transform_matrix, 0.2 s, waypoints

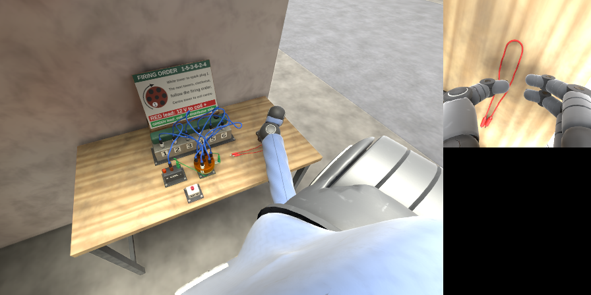R 523 -698 52, 9 -9 -99, -100 -1 -9, 27, tips 0 -25 159, 15 24 160, -15 24 160. Base. Head -38 50. Camera 114 -56 899, 51 -40 -77, -62 -78 0
matrix: 0.006 -0.996 0.087 0.523 -0.996 -0.014 -0.087 -0.698 0.088 -0.086 -0.992 0.052; gripper: 0.027; thumb: 0.000 -0.025 0.159; index: 0.015 0.024 0.160; middle: -0.015 0.024 0.160
base: 0.000 0.000 0.000
head: -0.669 0.869

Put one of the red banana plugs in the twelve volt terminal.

matrix: -0.103 -0.995 0.006 0.525 -0.995 0.102 -0.010 -0.721 0.010 -0.007 -1.000 0.041
